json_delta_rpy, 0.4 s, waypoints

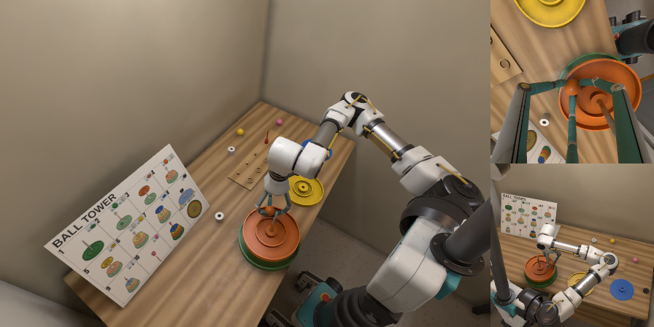R 432 55 91, 0 0 -100, -74 67 0, 33, tips 0 -22 200, 20 12 200, -21 12 200. Base. Camera 191 453 862, 45 -47 -76, -68 -73 5

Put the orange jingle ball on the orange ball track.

{"arm": {"position": {"x": 0.2, "y": 0.2, "z": 15.2}, "grip": 0.25, "thumb": {"thumb_x": 0.0, "thumb_y": -8.4, "thumb_z": -0.3}, "index": {"index_x": 5.7, "index_y": 3.4, "index_z": -0.5}, "middle": {"middle_x": -5.5, "middle_y": 3.4, "middle_z": -0.5}}, "base": {"forward": -0.1, "left": -0.2, "turn_left": 0.0}}
